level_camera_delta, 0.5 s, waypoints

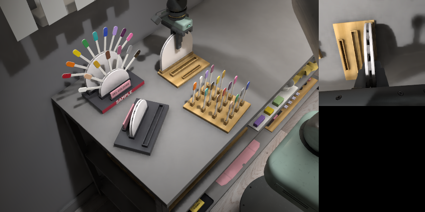R 34 690 892, 0 100 0, -68 0 74, 11. Camera 793, -3 76 65, 100 4 0

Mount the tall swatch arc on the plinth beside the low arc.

R485438437500559500489
